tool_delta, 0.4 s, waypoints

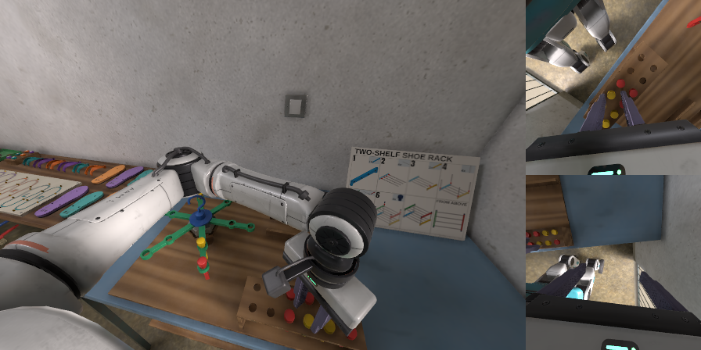R 393 230 -16, 0 100 0, 90 0 -44, 128. L 89 413 139, -1 100 0, -56 -1 83, 36. Base. Camera 549, 0 55 84, 100 0 0

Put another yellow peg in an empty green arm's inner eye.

R500500500500500500500 L495495527500499502500 B500500500
